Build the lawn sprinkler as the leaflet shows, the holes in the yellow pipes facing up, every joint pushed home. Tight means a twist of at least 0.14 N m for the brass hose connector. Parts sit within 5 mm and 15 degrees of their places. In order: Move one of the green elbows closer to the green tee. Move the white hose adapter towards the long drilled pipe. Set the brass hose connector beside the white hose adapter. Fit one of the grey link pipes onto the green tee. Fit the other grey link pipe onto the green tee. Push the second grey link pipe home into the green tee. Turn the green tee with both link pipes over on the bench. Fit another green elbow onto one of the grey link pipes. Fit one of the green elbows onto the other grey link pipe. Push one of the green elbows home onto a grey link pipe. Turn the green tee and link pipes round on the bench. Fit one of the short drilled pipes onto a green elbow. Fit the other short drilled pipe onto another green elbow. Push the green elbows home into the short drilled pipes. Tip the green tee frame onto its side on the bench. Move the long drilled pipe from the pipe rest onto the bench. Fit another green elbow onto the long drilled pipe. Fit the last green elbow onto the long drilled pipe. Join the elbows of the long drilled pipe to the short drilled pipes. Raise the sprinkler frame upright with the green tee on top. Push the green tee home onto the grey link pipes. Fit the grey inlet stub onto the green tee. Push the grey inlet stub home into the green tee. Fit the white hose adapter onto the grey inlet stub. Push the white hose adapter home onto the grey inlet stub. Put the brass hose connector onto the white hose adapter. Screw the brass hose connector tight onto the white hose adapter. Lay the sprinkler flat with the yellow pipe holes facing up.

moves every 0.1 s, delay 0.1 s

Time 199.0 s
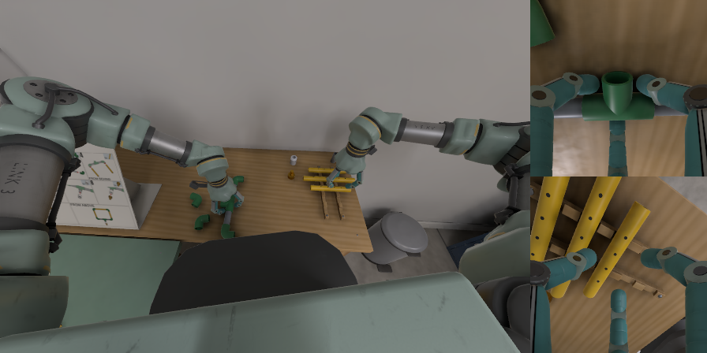C554 R569633342500600498495498400050t500467647i528517647m472516647e623558301 L467649326502600501456500590044t500529646i525484646m474484646e414545310 E493553

L502468515500513500500
L504472522500519501500t500501500
L505478528500523501500
L506483530500525501500
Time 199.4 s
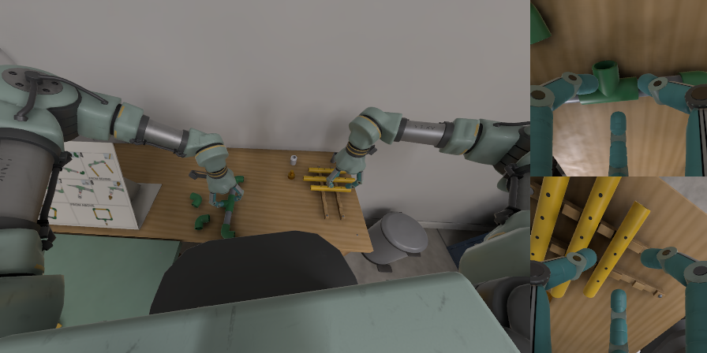C554 R569633342500600498495498400050t500467647i528517647m472516647e624558302 L468641330501600501466500594045t500530646i526484646m474484646e414540309 E493553

L506485531500525501500
L505485531500525501500
L506485531500525500500
L506486531500525500500i501501500
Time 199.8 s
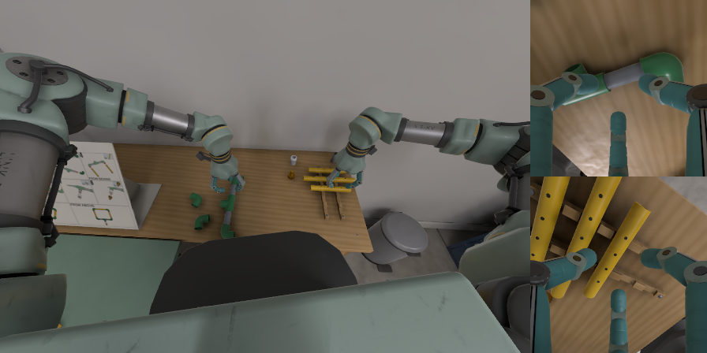C554 R569633342500600498495498400050t500467647i528517647m472516647e623558301 L470636340500600500492500600045t500531646i526484646m474484646e418538310 E493553

L506486530500525500500
L505489528500523500500
L503497522500519501500
L502505515500514500500
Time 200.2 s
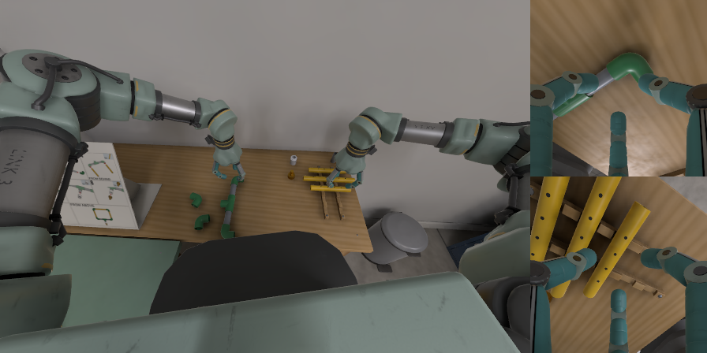C554 R569633342500600498495498400050t500467647i528517647m472516647e623558301 L472632351500600500521500598045t500531646i527485646m474484646e424538312 E493553

L501507508
hold
hold
hold
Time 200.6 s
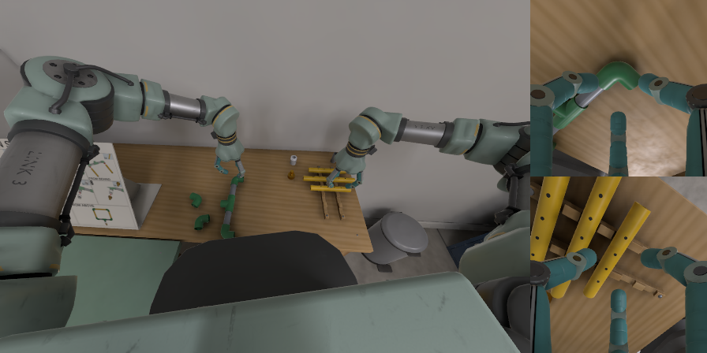C554 R569633342500600498495498400050t500467647i528517647m472516647e623558301 L472634354500600499530501595045t500531646i527485646m474484646e426540313 E493553

hold
hold
hold
L498499498
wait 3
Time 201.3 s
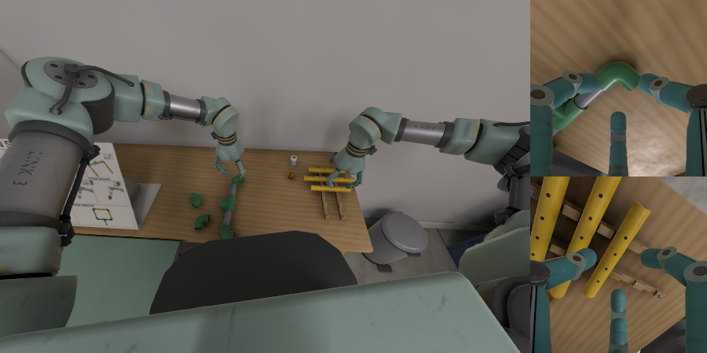C554 R569633342500600498495498400050t500467647i528517647m472516647e623558301 L472634354500600500530500595045t500531646i527485646m474484646e426540313 E493553

hold
Rt500508500i501500500m499501500
hold
Rt500507500
hold
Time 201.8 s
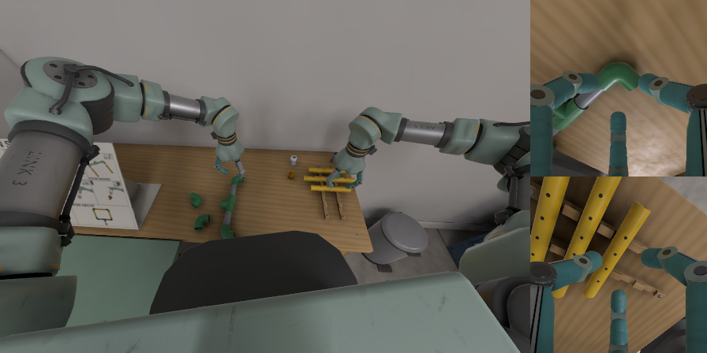C554 R569633342500600498495498400047t500474647i529517647m471517647e623558301 L472634354500600500530500595045t500531646i527485646m474484646e426540313 E493553

hold
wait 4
R499509499 Lt500496500i497502500m504503500
R499519499
R499526499 Li497502500
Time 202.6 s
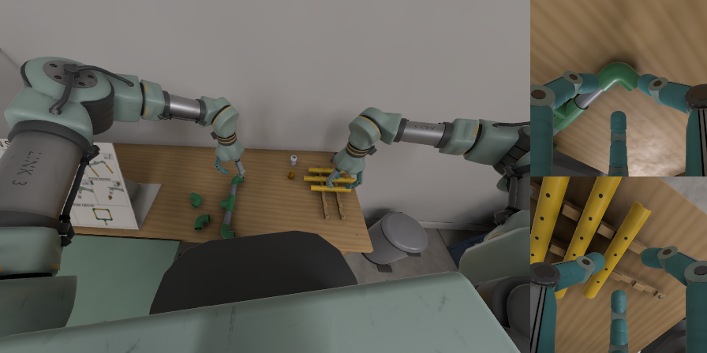C554 R569635342500600498495498400046t500476647i529517647m471517647e623559302 L472634354500600500530500595040t500528646i525486646m476486646e426540313 E493553

R499525499 L499500499t500497500i497502500m504502500
R499522499 L498505499t500497500i497502500m504502500
R499519498 L497511499501499501500t500497500i497502500m504502500
R500513498 L497516499t500497500i497502500m504502500
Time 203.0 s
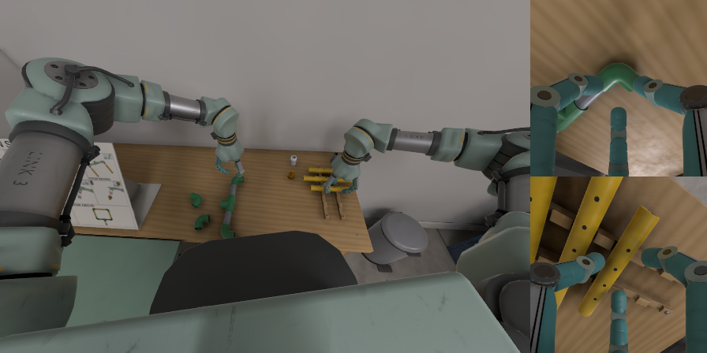C554 R569643342500600498495498400046t500476647i529517647m471517647e622563302 L472635354500600500530500595032t500524646i522488646m480489646e426541313 E493553

L498518499t500497500i497501500m504502500
R500502499 L499516499t500497500i497501500m504502500
L499513498t500497500i497502500m504502500
R499499499 L499510498t500497501i497502501m504503500
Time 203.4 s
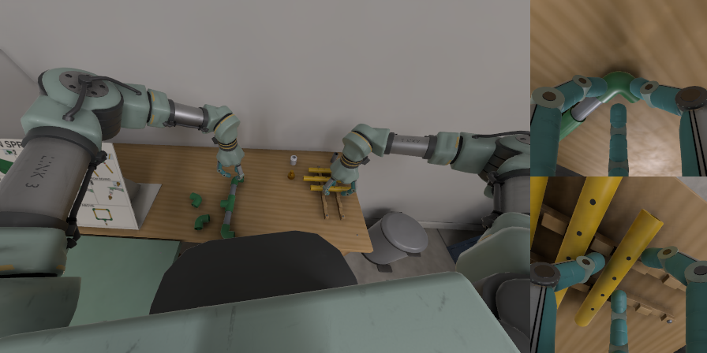C554 R569646342500600498495498400046t500476647i529517647m471517647e622564302 L471641354499600500529500596024t500521646i518490646m485491646e427545314 E493553

L499509498t500497501i497502501m504503500
L499509499t500496500i496502500m504503500
L499509499t500495500i495503500m504502500
L499508499t500495500i495503500m504502501
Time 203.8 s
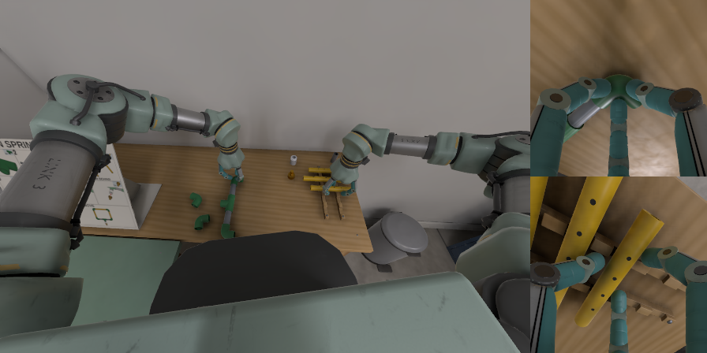C554 R569646342500600498495498400046t500476647i529517647m471517647e622564302 L471643354499600500529500596015t500517647i515492647m489494646e427546314 E493553

L499510499t500495500i499500500m503502501
Lt500495500m504502500
L498511499t500499500m504503500
hold
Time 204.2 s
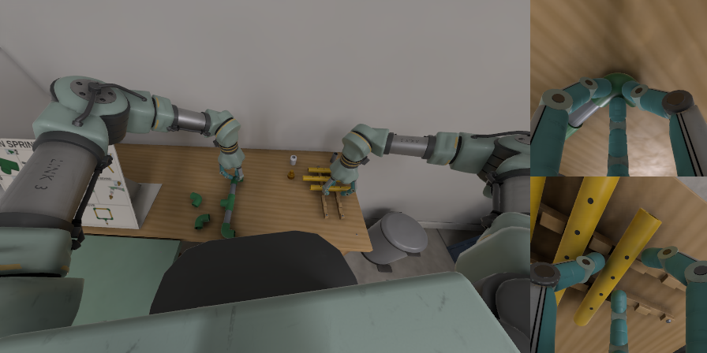C553 R569646343500600499495499400046t500476647i529517647m471517647e621564304 L472643356500600501529499596011t500512647i515492648m491493647e427547315 E493553

Lt500501499m504504500
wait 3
Lt500494497i491504495m507505496
R499499501
Li491504496
hold
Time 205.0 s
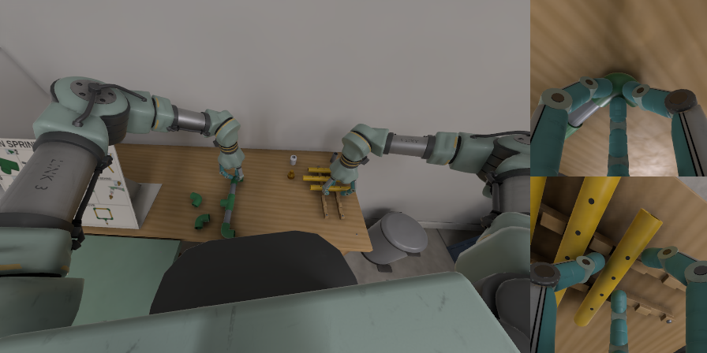C553 R569646343500600498495498400046t500476647i529517647m471517647e621564304 L471643355500600500529500596011t500513646i515493646m491494646e427547315 E493553

hold
Rt500509500i497498500m503498500
Rt500518499
hold
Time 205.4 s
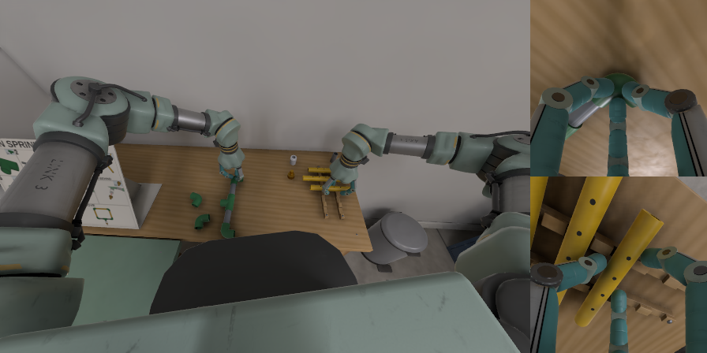C553 R569646343500600498495498400039t500483648i528516647m472517647e621564304 L471643355500600501529500596011t500513646i515494646m491494646e427547315 E493553

Rt500519496i497498500m502498500
Rt500523492i496495499m504495499
Rt500526488i495492498m505492498
Rt500531482i494489497m506488497
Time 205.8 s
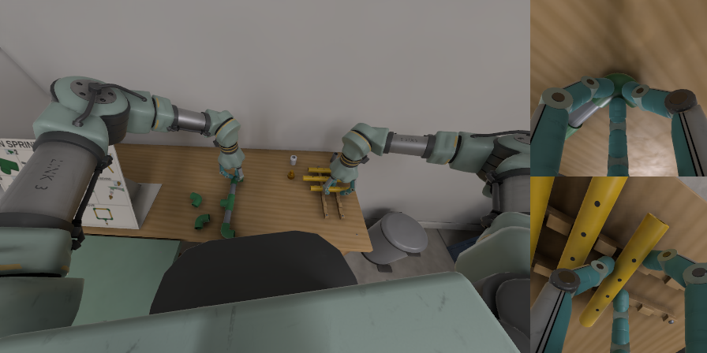C553 R569645344500600499495499400037t500488650i527519647m473519647e621564303 L471643355499600500529500596011t500513646i515494646m491494646e427547315 E493553

Rt500534476i493485496m506484496
Rt500533475i493481494m507480494
hold
hold
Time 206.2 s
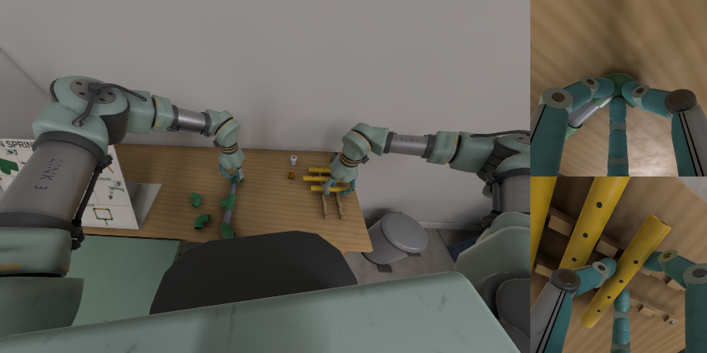C553 R569645344500600499495499400035t500489648i526520647m473520647e621564303 L471643355499600500529500596011t500513646i515494646m491494646e427547315 E493553

hold
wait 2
R499498496
R498485497
R495473497
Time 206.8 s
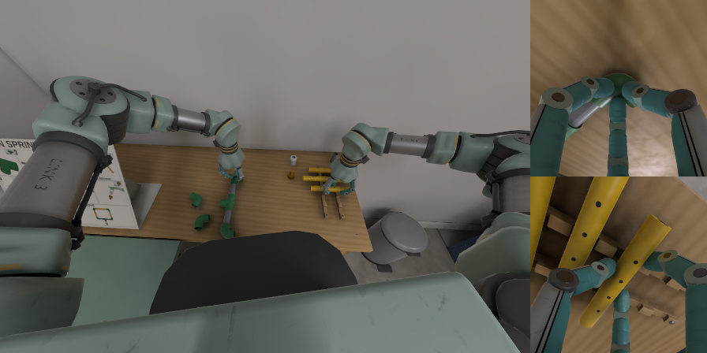C553 R569645343500600499495499400035t500489648i526520647m474519647e621564303 L471643355499600500529500596011t500513646i515494646m491494646e427547315 E493553

R480469503t500508496i500491500m501492499
R462474508t500511494i500486499m501487498
R444486512t500515492i499481498m502483498
R434497514500500500500t500521489i497478497m503480497
